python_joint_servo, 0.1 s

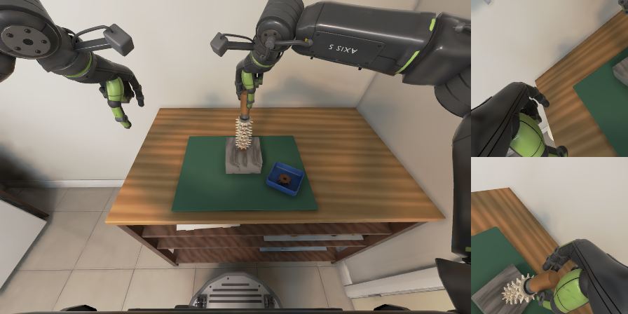R joints 113 24 -97 89 -98 69 -129, 556 -30 1081, 0 -1 -100, 95 30 0, 31, tips 14 23 124, 24 70 125, 6 70 125, -10 40 62, -21 39 57. L joints 104 60 -74 117 79 -93 55, 455 241 1108, -1 1 -100, -100 0 1, 47, tips 15 -4 123, 15 -89 124, 6 -44 74, -10 -41 66, -22 -39 60. Torso joints 382. Base. Head 0 49. Camera 101 1 1349, 66 0 -75, 0 -100 0
right.servo_j([1.973, 0.418, -1.690, 1.556, -1.704, 1.202, -2.244])
right.gripper.move(0.031)
right.move_thumb(0.014, 0.023, 0.124)
right.move_index(0.024, 0.070, 0.125)
right.move_middle(0.006, 0.070, 0.125)
right.move_ring(-0.010, 0.040, 0.062)
right.move_little(-0.021, 0.039, 0.057)
left.servo_j([1.824, 1.044, -1.283, 2.049, 1.372, -1.619, 0.966])
left.gripper.move(0.047)
left.move_thumb(0.015, -0.004, 0.123)
left.move_index(0.015, -0.089, 0.124)
left.move_middle(0.006, -0.044, 0.074)
left.move_ring(-0.010, -0.041, 0.066)
left.move_little(-0.022, -0.039, 0.060)
torso.move(0.382)
base.move(0.000, 0.000, 0.000)
head.move(-0.002, 0.849)

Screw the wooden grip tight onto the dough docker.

right.servo_j([1.879, 0.479, -1.584, 1.486, -1.518, 1.105, -2.800])
right.gripper.move(0.022)
right.move_thumb(0.015, 0.028, 0.124)
right.move_index(0.024, 0.065, 0.125)
right.move_middle(0.006, 0.066, 0.125)
right.move_ring(-0.010, 0.040, 0.066)
right.move_little(-0.021, 0.039, 0.060)
left.move_little(-0.021, -0.039, 0.060)
head.move(0.000, 0.847)
